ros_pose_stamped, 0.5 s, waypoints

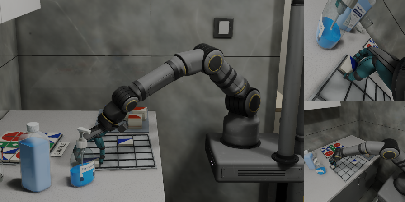R 578 295 931, 0 0 -100, 100 8 0, 46, tips 13 9 105, 18 68 105, 3 68 105. Base. Camera 416 1590 1490, -2 -96 -27, -100 2 1
pose: {position: {x: 0.5778, y: 0.2948, z: 0.9313}, orientation: {x: 0.678, y: 0.735, z: 0.002, w: 0.001}}
gripper: {position: 0.0465}
thumb: {thumb_x: 0.0132, thumb_y: 0.0089, thumb_z: 0.1045}
index: {index_x: 0.0180, index_y: 0.0676, index_z: 0.1049}
middle: {middle_x: 0.0034, middle_y: 0.0682, middle_z: 0.1052}
base: {forward: 0.0000, left: 0.0000, turn_left: 0.000}

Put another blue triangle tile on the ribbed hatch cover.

pose: {position: {x: 0.5778, y: 0.2946, z: 0.9308}, orientation: {x: 0.678, y: 0.735, z: 0.002, w: 0.001}}
gripper: {position: 0.0500}
thumb: {thumb_x: 0.0134, thumb_y: 0.0077, thumb_z: 0.1045}
index: {index_x: 0.0176, index_y: 0.0701, index_z: 0.1051}
middle: {middle_x: 0.0034, middle_y: 0.0703, middle_z: 0.1053}
base: {forward: 0.0001, left: 0.0000, turn_left: 0.000}
